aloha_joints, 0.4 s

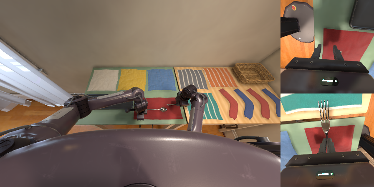R joints 3 -1 25 89 -59 -92 -57, 426 -310 836, 0 0 -100, -100 0 0, 7. L joints 43 15 -82 88 -80 -45 66, 331 -2 832, 1 0 -100, 100 0 1, 40. Torso joints 855. Base. Head 0 60. Camera 121 -1 1548, 49 0 -87, 0 -100 0
[0.759, 0.264, -1.431, 1.534, -1.400, -0.778, 1.144, 0.36, 0.046, -0.017, 0.445, 1.561, -1.022, -1.610, -0.998, 0.06, 0.855, 0.000, 0.000, 0.000, 0.001, 1.051]

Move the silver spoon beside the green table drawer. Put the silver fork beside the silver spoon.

[0.796, 0.304, -1.490, 1.582, -1.373, -0.733, 1.172, 0.36, 0.040, -0.022, 0.440, 1.568, -1.022, -1.611, -0.994, 0.00, 0.855, 0.000, 0.000, 0.000, 0.001, 1.049]
